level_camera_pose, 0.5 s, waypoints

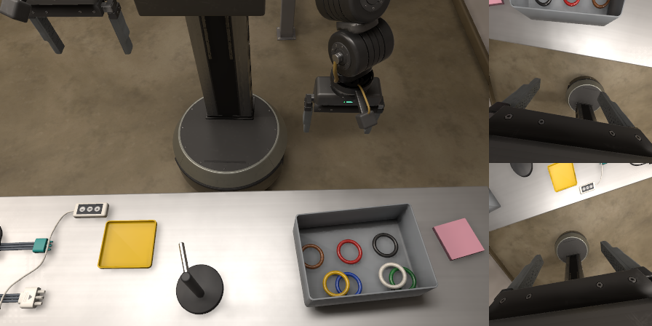R -278 416 472, 0 100 0, -100 0 6, 110. L 155 610 427, 0 100 0, -100 0 6, 110. Camera 799, -5 87 49, 100 5 0
R431604368500600500400500506110 L539652357500600500400500506110

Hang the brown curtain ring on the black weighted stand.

L539663357
